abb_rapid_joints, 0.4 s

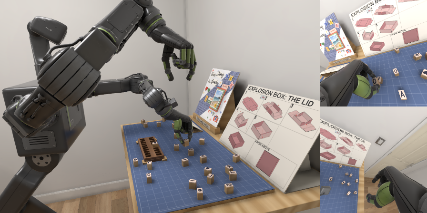R joints 121 44 -77 95 -100 109 -116, 486 -243 377, -1 0 -100, 94 -34 -1, 21, tips 15 22 124, 16 72 125, 6 44 74, -10 40 66, -22 39 60. L joints 90 10 -93 93 51 -93 116, 532 -32 88, 10 -17 -98, -88 -48 -1, 8, tips 15 -30 124, 15 -62 125, 6 -44 69, -10 -41 61, -21 -40 56. Torso joints 372. Base. Camera 386 -859 456, 6 96 -26, 99 -8 -7
T_ROB_R: MoveAbsJ [120.6,44.5,-76.9,94.7,-100.5,109.1,-116.1], vmax, fine, tool0;
T_ROB_R: g_MoveTo 21.2;
T_ROB_R: Set_thumb [14.7,21.6,124.3];
T_ROB_R: Set_index [15.5,71.9,124.9];
T_ROB_R: Set_middle [6.0,43.8,74.1];
T_ROB_R: Set_ring [-10.0,40.0,66.1];
T_ROB_R: Set_little [-21.5,39.4,59.6];
T_ROB_L: MoveAbsJ [90.1,9.7,-92.6,92.9,51.2,-92.6,115.8], vmax, fine, tool0;
T_ROB_L: g_MoveTo 8.4;
T_ROB_L: Set_thumb [14.9,-29.6,123.9];
T_ROB_L: Set_index [15.3,-62.2,125.2];
T_ROB_L: Set_middle [6.5,-43.8,69.2];
T_ROB_L: Set_ring [-9.6,-40.7,61.1];
T_ROB_L: Set_little [-21.2,-39.5,55.6];
Set_torso [371.8];
Set_base [0.0,0.0,0.0];

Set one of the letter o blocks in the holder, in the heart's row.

T_ROB_R: MoveAbsJ [120.5,44.6,-77.0,94.7,-100.6,109.0,-116.1], vmax, fine, tool0;
T_ROB_R: g_MoveTo 21.0;
T_ROB_R: Set_thumb [14.7,21.5,124.3];
T_ROB_R: Set_index [15.3,72.1,124.9];
T_ROB_R: Set_middle [6.0,43.8,74.2];
T_ROB_R: Set_ring [-10.1,39.8,66.1];
T_ROB_R: Set_little [-21.3,39.5,59.7];
T_ROB_L: MoveAbsJ [89.6,20.2,-93.6,119.5,49.5,-90.9,114.8], vmax, fine, tool0;
T_ROB_L: g_MoveTo 0.0;
T_ROB_L: Set_thumb [16.0,-35.8,122.9];
T_ROB_L: Set_index [16.3,-55.9,123.3];
T_ROB_L: Set_middle [6.5,-43.8,64.9];
T_ROB_L: Set_ring [-9.6,-41.2,57.9];
T_ROB_L: Set_little [-21.1,-40.6,52.7];
